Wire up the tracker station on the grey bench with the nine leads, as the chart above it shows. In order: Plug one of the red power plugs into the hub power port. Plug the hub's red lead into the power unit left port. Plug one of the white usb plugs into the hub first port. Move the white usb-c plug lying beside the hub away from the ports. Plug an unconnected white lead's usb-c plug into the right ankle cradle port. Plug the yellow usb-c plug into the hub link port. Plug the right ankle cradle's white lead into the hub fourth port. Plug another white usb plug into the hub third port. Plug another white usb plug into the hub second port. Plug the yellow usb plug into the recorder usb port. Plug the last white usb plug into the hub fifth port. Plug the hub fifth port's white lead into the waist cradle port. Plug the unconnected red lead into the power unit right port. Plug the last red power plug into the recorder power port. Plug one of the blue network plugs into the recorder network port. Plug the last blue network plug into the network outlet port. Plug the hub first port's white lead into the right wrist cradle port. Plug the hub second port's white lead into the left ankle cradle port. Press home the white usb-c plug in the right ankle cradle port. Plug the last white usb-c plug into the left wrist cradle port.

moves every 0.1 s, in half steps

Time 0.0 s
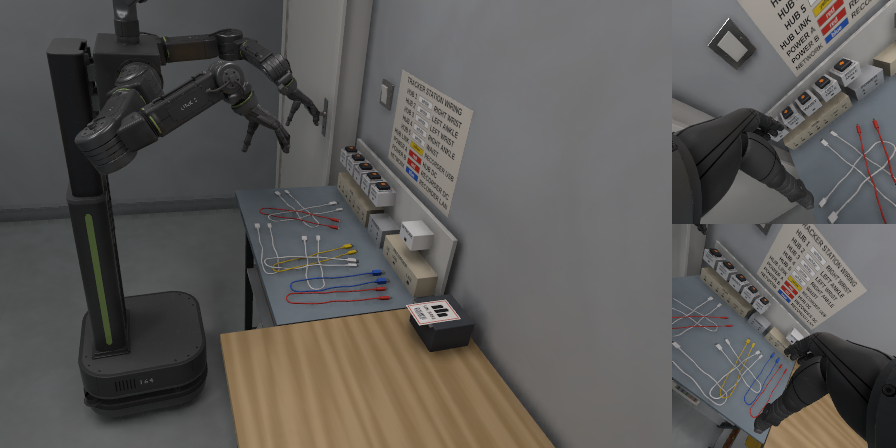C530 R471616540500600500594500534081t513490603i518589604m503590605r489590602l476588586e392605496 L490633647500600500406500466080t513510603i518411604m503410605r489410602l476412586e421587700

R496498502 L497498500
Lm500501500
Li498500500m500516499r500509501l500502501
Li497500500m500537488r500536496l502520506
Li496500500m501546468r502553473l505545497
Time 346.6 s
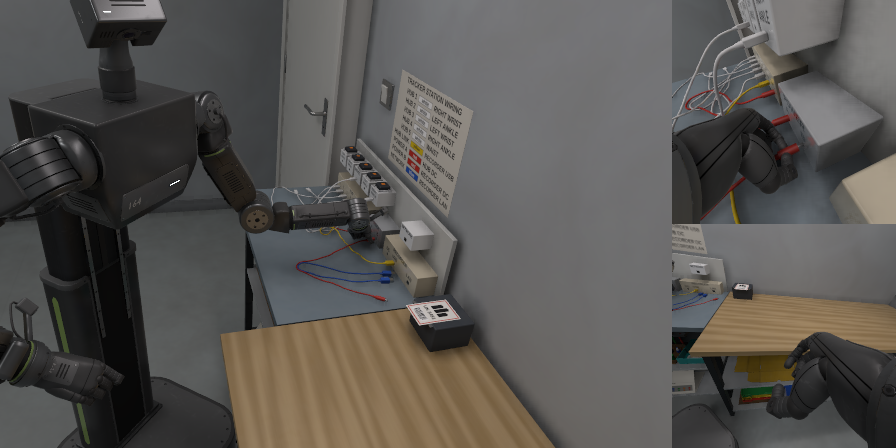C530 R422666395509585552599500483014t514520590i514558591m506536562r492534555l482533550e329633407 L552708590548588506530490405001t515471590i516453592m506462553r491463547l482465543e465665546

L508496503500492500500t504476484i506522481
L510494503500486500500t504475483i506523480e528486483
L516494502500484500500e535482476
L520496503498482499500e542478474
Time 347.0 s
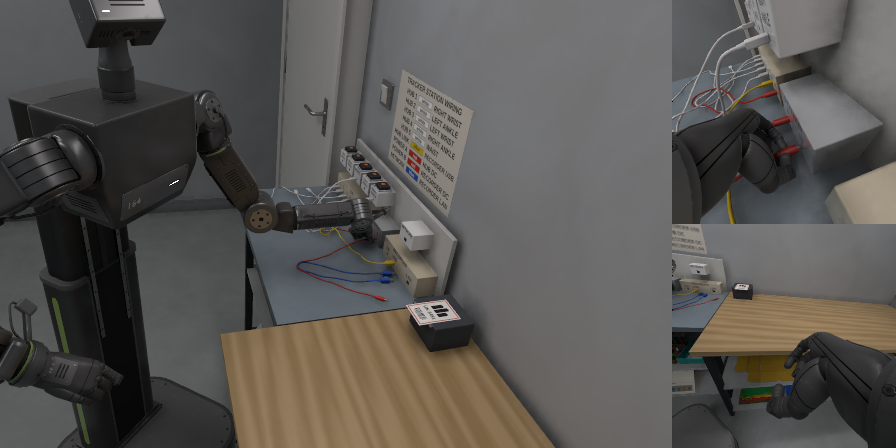C530 R422666395509585552599500483014t514520590i514558591m506536562r492534555l482533550e329633407 L553707590547588509537490407000t513470590i515453592m506462553r491463547l482465543e468663544

L522498504500482500500e544476478
L524498505500484500500e542474484
L525498506e540476490
L525500506e531480496
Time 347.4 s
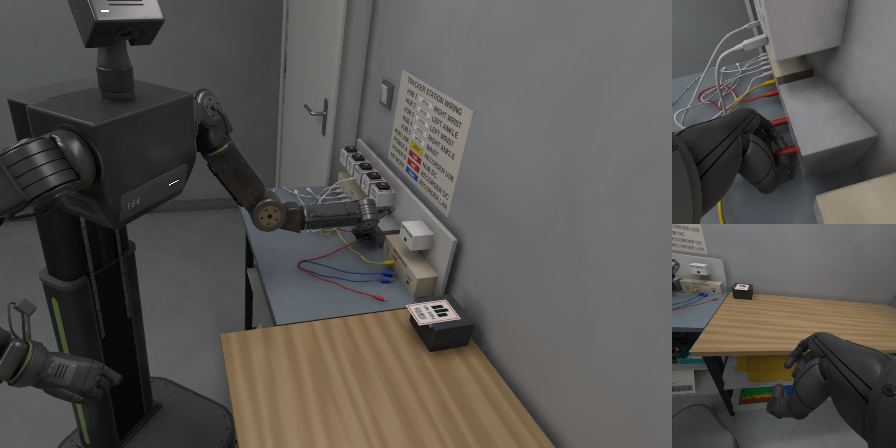C530 R422666395509585552599500483014t514520590i514558591m506536562r492534555l482533550e329633407 L555707591546588513544490411000t511469590i515453592m506462553r491463547l482465543e473660541

hold
L515498504
hold
hold
L505500504501510498500
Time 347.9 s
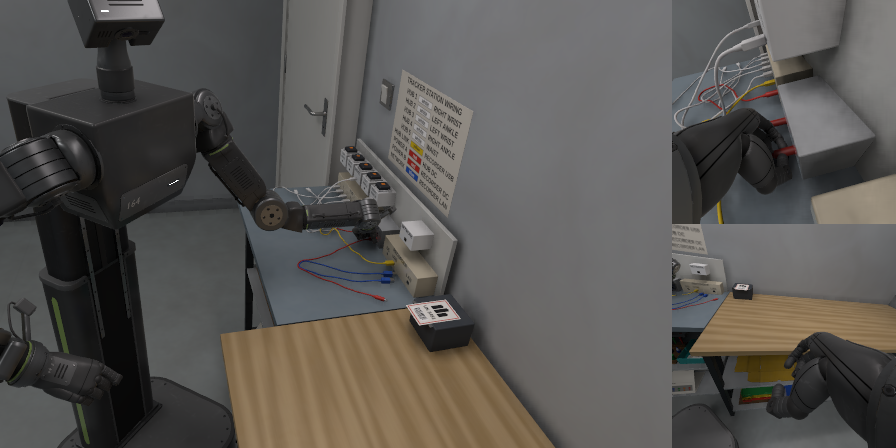C530 R422666395509585552599500483014t514520590i514558591m506536562r492534555l482533550e329633407 L555707591546588513544490411000t510469589i515452593m506462553r491463547l482465543e475659540

L496500502501518498500
L493500500500522500500
L491500498500520500500
hold
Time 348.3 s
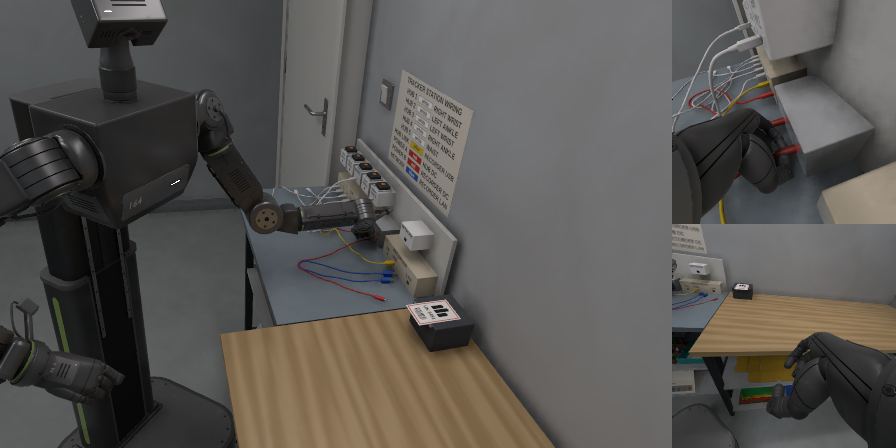C530 R422666395509585552599500483014t514520590i514558591m506536562r492534555l482533550e329633407 L555707590547588508535490407000t512469590i515453593m506462553r491463547l482465543e471662540

hold
hold
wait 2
Lt502487492i503514491
L497498500t499500500i500501500
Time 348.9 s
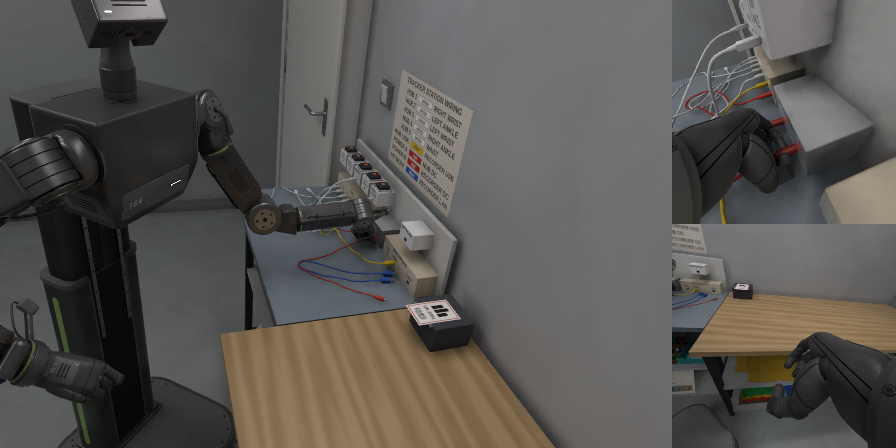C530 R422666395509585552599500483014t514520590i514558591m506536562r492534555l482533550e329633407 L555707590548588508533490406000t513469590i515453593m506462553r491463547l482465543e470663540

Lt500501500i500499500
L500500500t500502500i500498500
Lt500502499i500498499
Lt500503500i500498500
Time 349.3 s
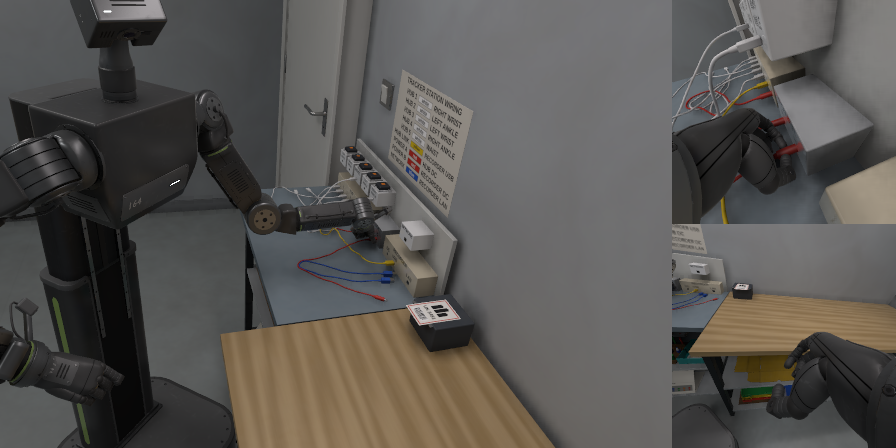C530 R422666395509585552599500483014t514520590i514558591m506536562r492534555l482533550e329633407 L555707590548588508533490406003t513472590i515450593m506462553r491463547l482465543e470663540

Lt501507500i499493499m500501503r500502502l500501503
Lt501505500i499493499m500501506r500501502
Li499496499m500501506r500501504l501501505
Lt501500500m500500505
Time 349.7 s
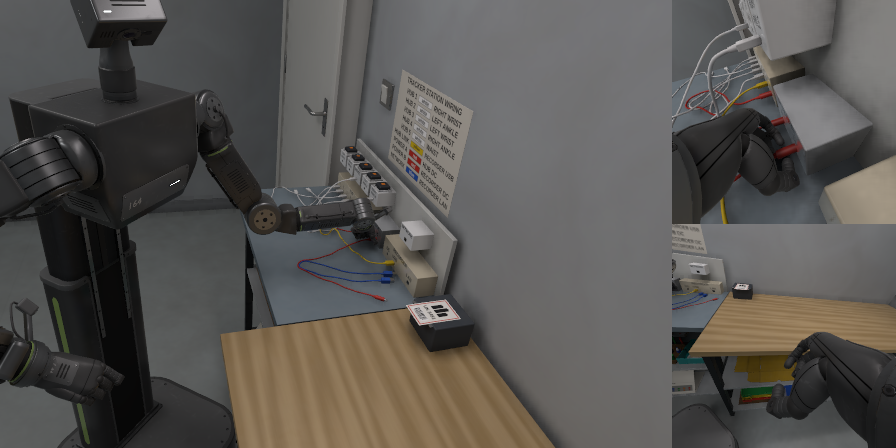C530 R422666395509585552599500483014t514520590i514558591m506536562r492534555l482533550e329633407 L555707590548588508533490406011t514477590i514443592m506463558r491465550l482466546e470663540

Li500501500m500500503r501502504l500500502
Lm500500502l500500501
Lr500501503l500500501
Lm500500501l501501502
L496496502500502500500l500500501
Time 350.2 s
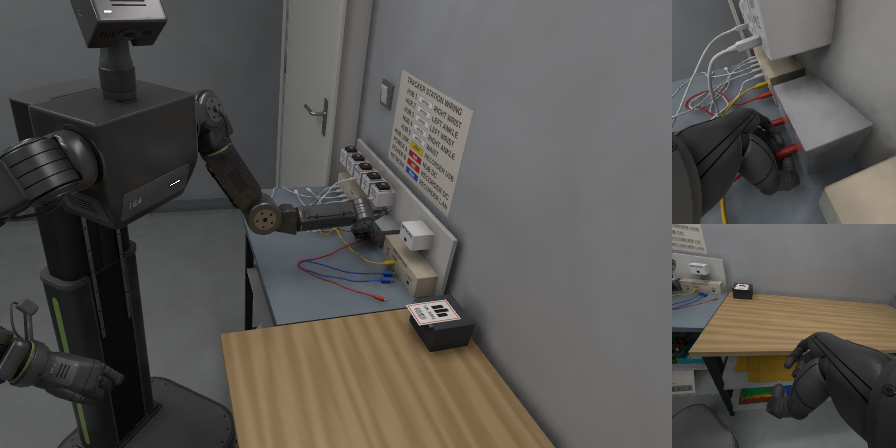C530 R422666395509585552599500483014t514520590i514558591m506536562r492534555l482533550e329633407 L555707590548588508533490406010t514477590i514444592m506463562r492467555l482467550e470663541

L493490500500504500500r500500501l500500501
L485476494501514498500
L472456481504528498500
L457444458509546494500t500502500i500499500
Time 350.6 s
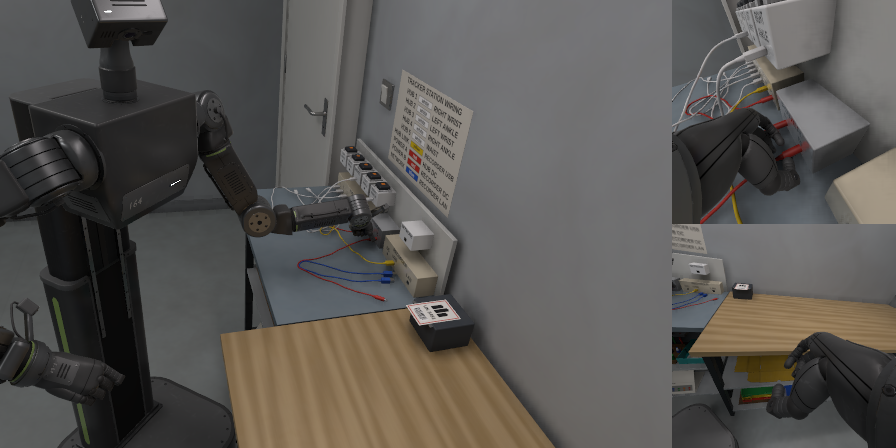C530 R422666395509585552599500483014t514520590i514558591m506536562r492534555l482533550e329633407 L552703589548587504525491404010t514477590i514444592m506463562r492467555l482467550e466664540

L448442426516564492500
L451452396517570490500
L466466372514568491500e391530488
L480482360509560494500e416518509
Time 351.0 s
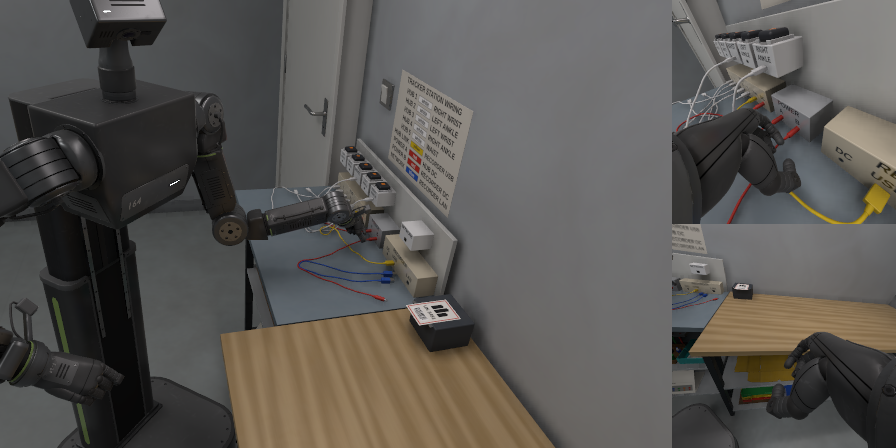C530 R422666395509585552599500483014t514520590i514558591m506536562r492534555l482533550e329633407 L546696573552585494491499400013t514479590i514443592m506463562r492467555l482467550e449671537

L495494354504552495500e442510531
L502504351501544498500e464504528
L507510350498538499500e485500526
L510514350497532500500e502500501
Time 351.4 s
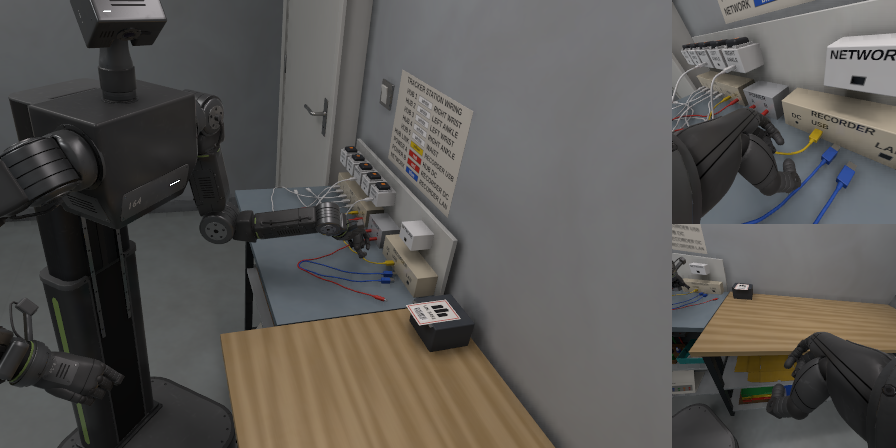C530 R422666395509585552599500483014t514520590i514558591m506536562r492534555l482533550e329633407 L547696550551585484468501405013t514479590i514443592m506463562r492467555l482467550e442672541

L514518351497526500500e511500478
L514518365497520500500
L513514392500516500500
L510510427
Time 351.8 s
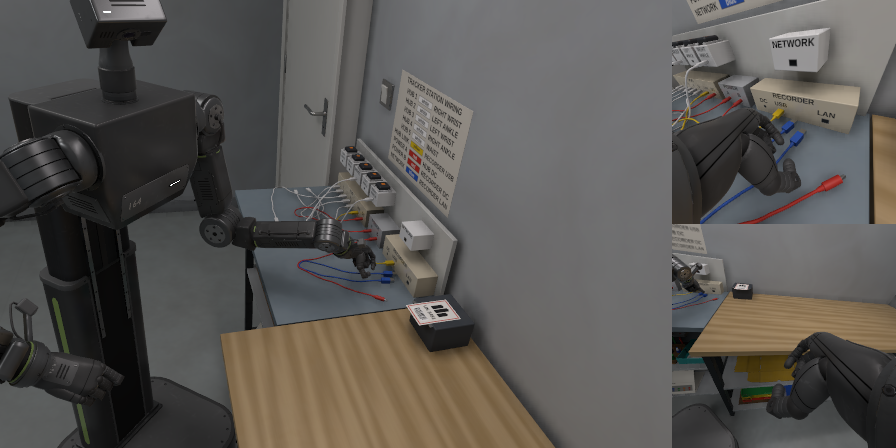C530 R422666395509585552599500483014t514520590i514558591m506536562r492534555l482533550e329633407 L549699530548585479459500409013t514479590i514443592m506463562r492467555l482467550e444672536

L506504459
hold
hold
hold
hold
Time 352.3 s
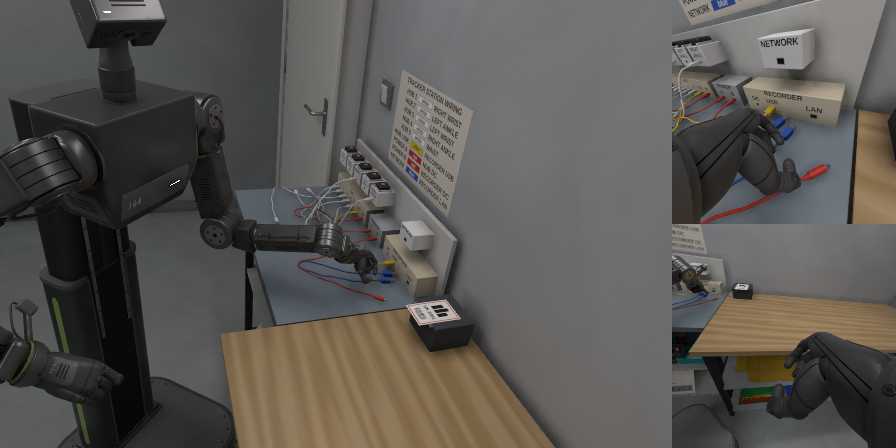C530 R422666395509585552599500483014t514520590i514558591m506536562r492534555l482533550e329633407 L549699526548585478457501410013t514479590i514443592m506463562r492467555l482467550e445672534

L508508489498498499500
L515520476498496499500
L526540462497492500500e535492486
L531554456497492500500e548488499
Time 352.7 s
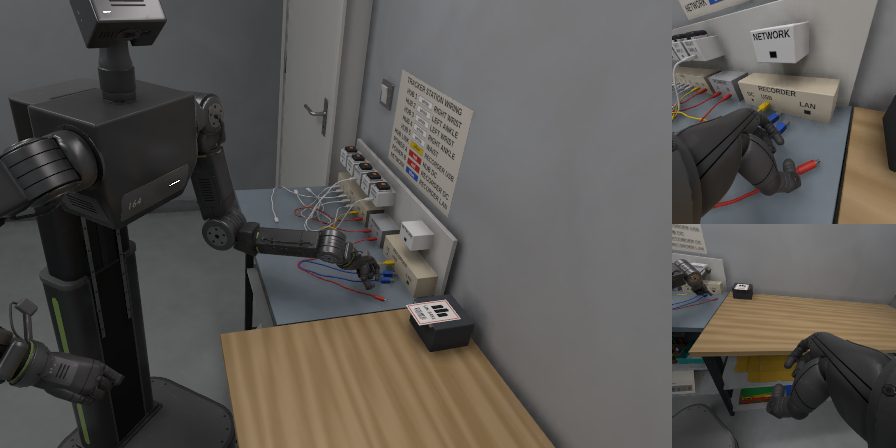C530 R422666395509585552599500483014t514520590i514558591m506536562r492534555l482533550e329633407 L552703522549585478459500409013t514479590i514443592m506463562r492467555l482467550e447671532

L526558465500492500500e549488514
L516552479e538490523
L506536492e525492526
L500522500e515496524
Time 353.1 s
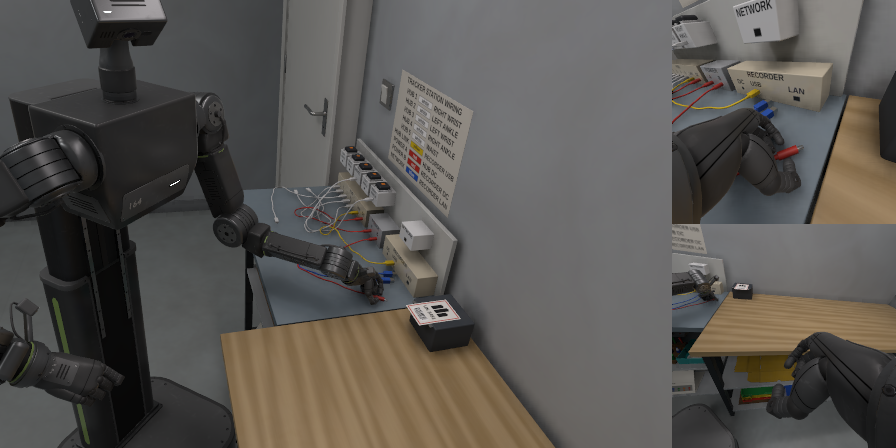C530 R422666395509585552599500483014t514520590i514558591m506536562r492534555l482533550e329633407 L555711519549585480462500407013t514479590i514443592m506463562r492467555l482467550e454670534

Le508498516
hold
L499502502
Lt500498500i500503500
